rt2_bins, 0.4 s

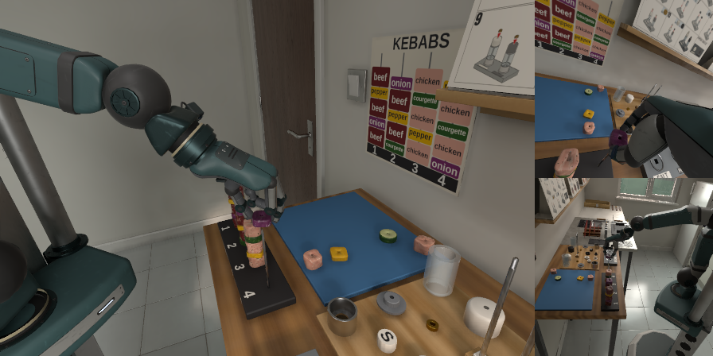R 463 226 172, -3 26 -97, 99 12 0, 16, tips 15 25 124, 15 69 126, 7 44 64. Base. Camera 654 -104 406, -42 81 -41, 90 43 -9

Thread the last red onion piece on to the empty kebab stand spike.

0 126 126 125 128 128 128 252 128 128 128 128 128 128 128 128 128 128 128 128
